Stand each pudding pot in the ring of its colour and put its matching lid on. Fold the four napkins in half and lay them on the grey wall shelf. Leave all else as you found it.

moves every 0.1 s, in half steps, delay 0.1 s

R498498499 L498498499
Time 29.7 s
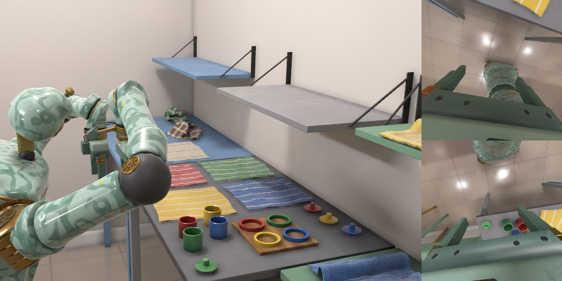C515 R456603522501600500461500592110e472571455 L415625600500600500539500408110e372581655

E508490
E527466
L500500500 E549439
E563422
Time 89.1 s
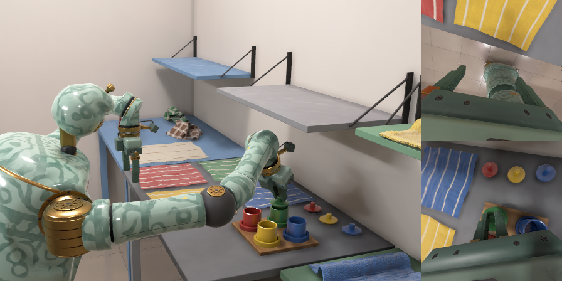C515 R556633586535585539575500433015e504604502 L438625610500600500539500408110e395581665

R498504500
R500506500
R500506500
R498506500
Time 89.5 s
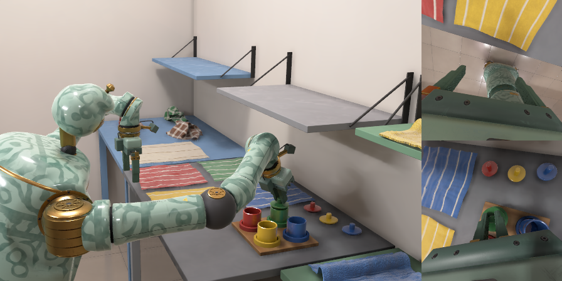C515 R556634586535585540575500434015e505605501 L438625610500600500539500408110e395581665

R499506498
R499506498
R498506500
R498508500
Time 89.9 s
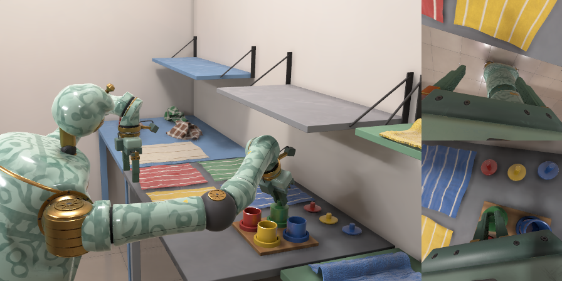C515 R556636586535585540575500434015e505606501 L438625610500600500539500408110e395581665

R498510500
R500498500500500500500
R500498500500500502500
hold
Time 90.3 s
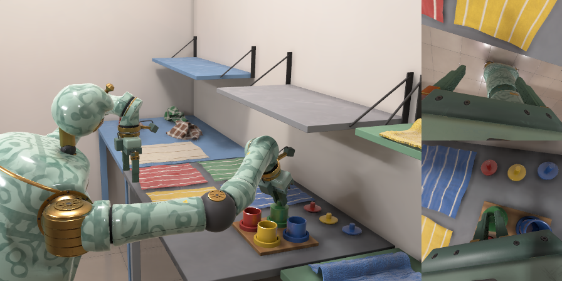C515 R556636586536584540575500434015e505606501 L438625610500600500539500408110e395581665

hold
hold
hold
R498500500500500500525
hold
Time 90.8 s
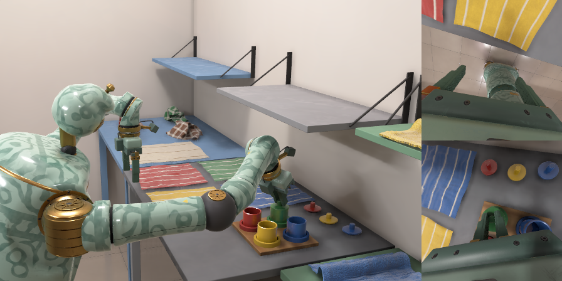C515 R556636586535585540575500434015e505606501 L438625610500600500539500408110e395581665

hold
R498498500
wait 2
R499494498
R497490497
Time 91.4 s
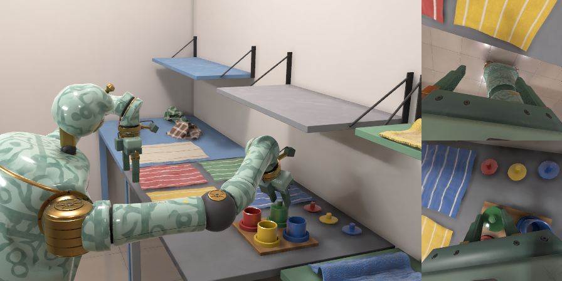C515 R556636586535585540575500434040e505606501 L438625610500600500539500408110e395581665

R495484495500502500500
R496478489
R502478482500502498500
R512482476503504497500
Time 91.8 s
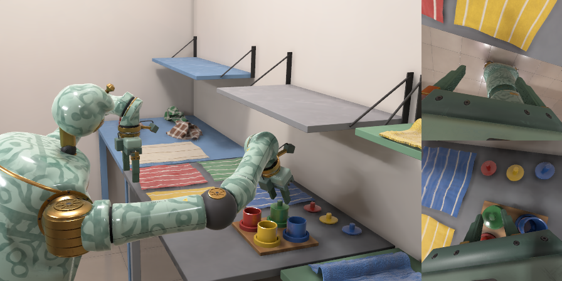C515 R556632584536585539574500433040e505604500 L438625610500600500539500408110e395581665

R526490467505506497500
R538496462505508495500
R545500457506510493500
R547502456508512494500
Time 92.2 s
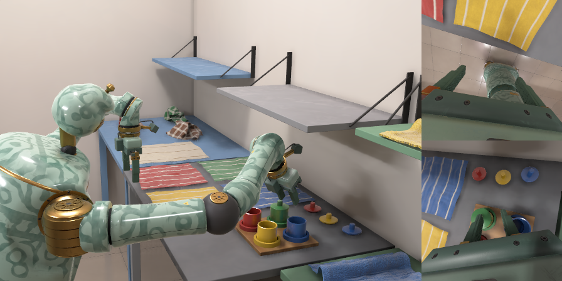C515 R562631577540582540571500429040e506605494 L438625610500600500539500408110e395581665

R547504456508512494500
R545506457506510493500
R542502461506510493500
R537502466506508493500
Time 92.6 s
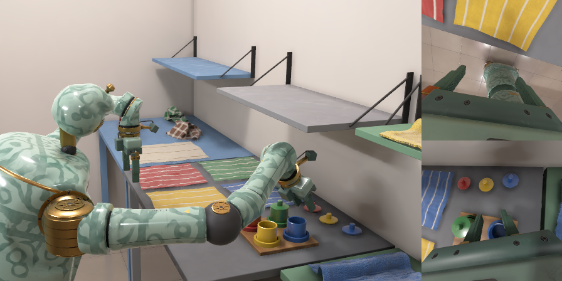C515 R572632568547578541565500424040e507607488 L438625610500600500539500408110e395581665

R526502475503506495500
R516500485501504496500
hold
R501498496
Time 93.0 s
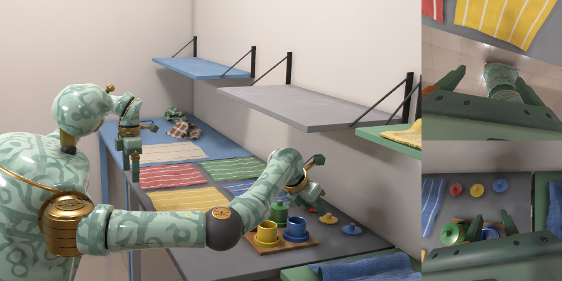C515 R577633563551576540562500421040e507609485 L438625610500600500539500408110e395581665

hold
hold
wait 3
B502500500
B504500500
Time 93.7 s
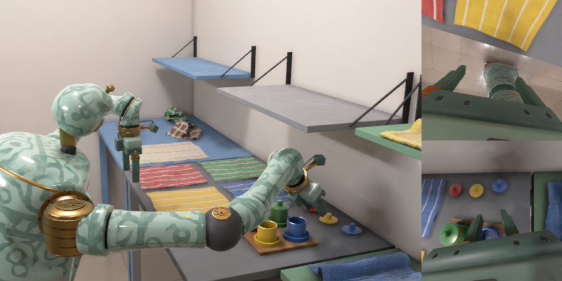C515 R577633563552576540562500421040e507609484 L438625610500600500539500408110e395581665

B506500500
B508500500
B510500500
B511500500
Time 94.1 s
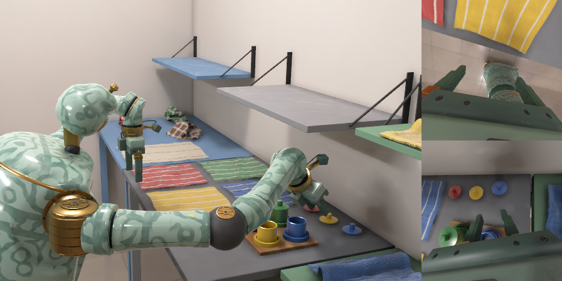C515 R580633564552576540562500421040e509609485 L441625611500600500539500408110e397581666

B512500500
B514500500
B516500500
B516500500
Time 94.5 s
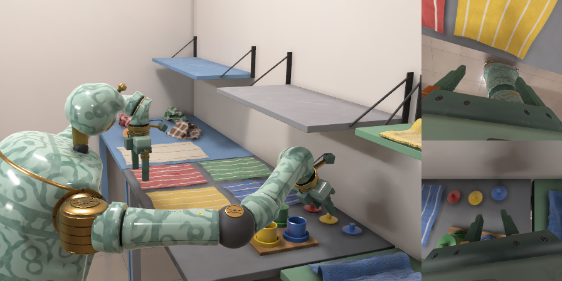C515 R585632566552576540562500421040e514609487 L446625613500600500539500408110e402581668

B517500500
B517500499
B518500499
B518500500
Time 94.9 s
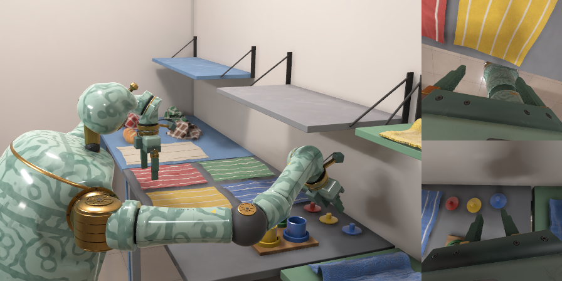C515 R592633569552576540562500421040e521609490 L453625616500600500539500408110e408581671

B518500500
B517500500
B516500500
B515500500
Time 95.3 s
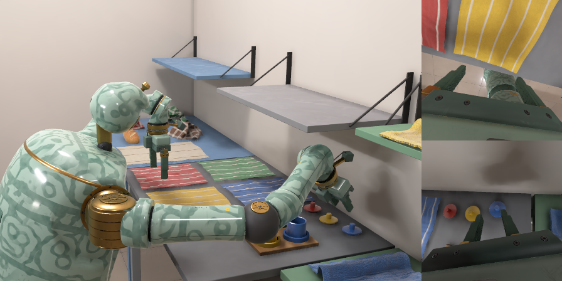C515 R599633572552576540562500421040e528609493 L460625619500600500539500408110e416581674

B515500500
B514500500
B512500500
B510500500
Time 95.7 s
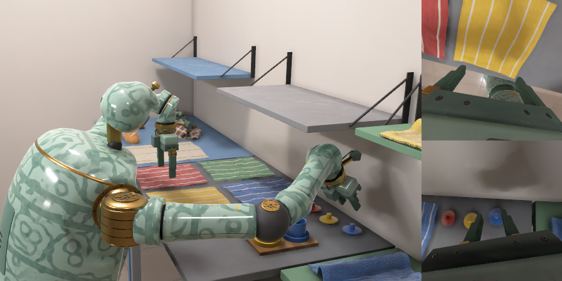C515 R605633574552576540562500421040e534609495 L466625622500600500539500408110e421581677

B508500500
B506500500
B504500500
B503500500
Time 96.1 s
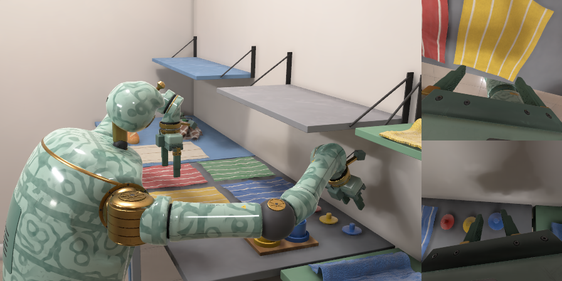C515 R608633576552576540562500421040e537609497 L469625623500600500539500408110e425581678

R498498500
hold
hold
hold
hold
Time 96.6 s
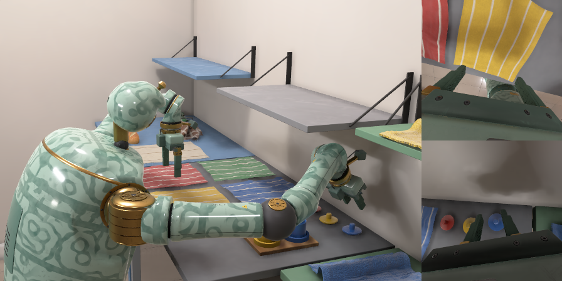C515 R608633576552576540562500421040e538609497 L469625623500600500539500408110e425581678

R500502500
R500508500
R500518500
R500526498
R500532498
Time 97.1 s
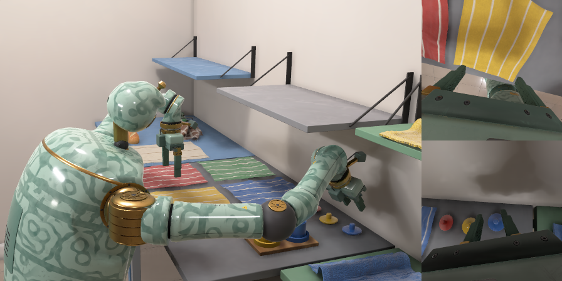C515 R608635576552576540562500421040e538610497 L469625623500600500539500408110e425581678

R500534500
R500534500
R500530500
R499526498
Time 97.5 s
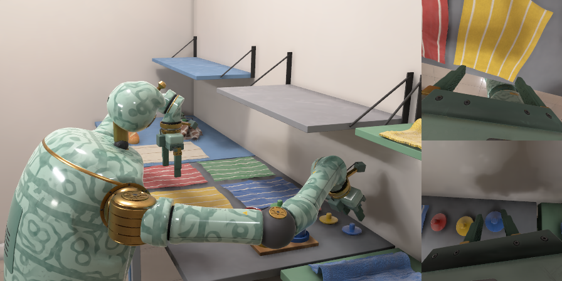C515 R608642576552576540562500421040e537614497 L469625623500600500539500408110e425581678

R498522500
R500516500
R500514500
R498510500
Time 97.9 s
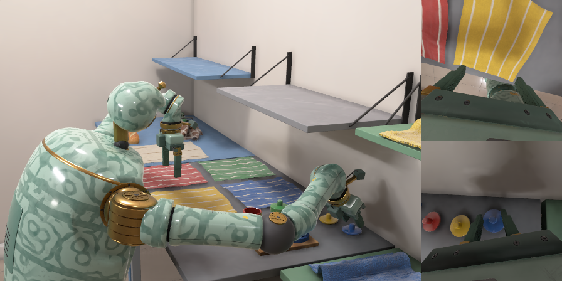C515 R608647576552576540562500421040e537617496 L469625623500600500539500408110e425581678

R498504500
hold
hold
R498498500500500500496
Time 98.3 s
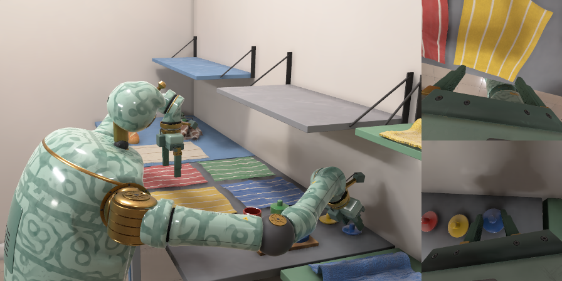C515 R608649576552576540562500421040e537618496 L469625623500600500539500408110e425581678

hold
R500498500500500500496
hold
R498498500500500500496
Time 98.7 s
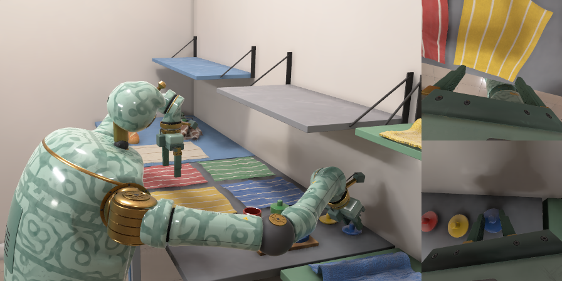C515 R609649576551576540562500421032e537618496 L469625623500600500539500408110e425581678

hold
R499498498500500498496
hold
R500498500500500500496
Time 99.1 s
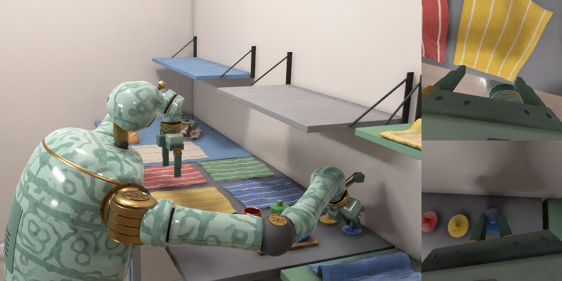C515 R608649576552575540562500421024e537618496 L469625623500600500539500408110e425581678

hold
R498498500500500500496
hold
R498500500500500500496
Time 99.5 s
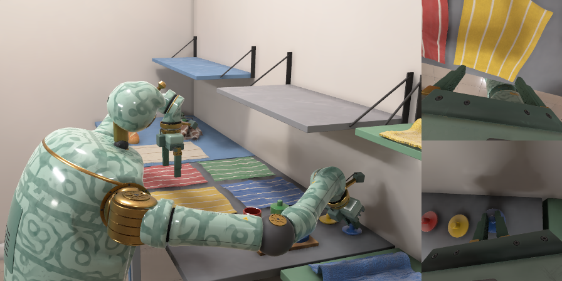C515 R608649576552575540562500421016e537618496 L469625623500600500539500408110e425581678

hold
R500500500500500500496
hold
R500500500500500500505
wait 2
R500496500
R498490500
R496480499
R495468497
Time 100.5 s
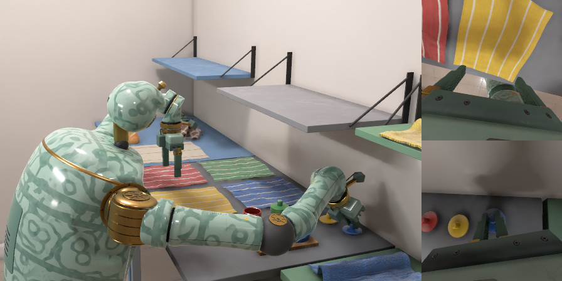C515 R608649576552576540562500421015e537618496 L469625623500600500539500408110e425581678

R491460496
R487454495
R483448492
R479450491
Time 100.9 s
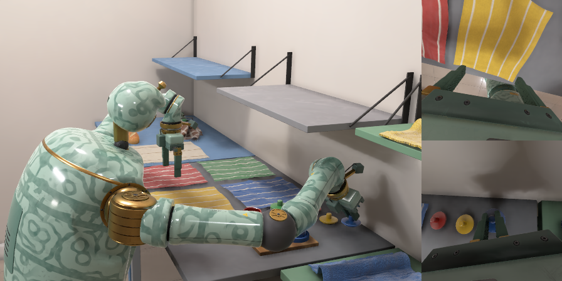C515 R607641575552575540562500421015e537614495 L469625623500600500539500408110e425581678

R470458489
R460468487
R450480484
R441488482
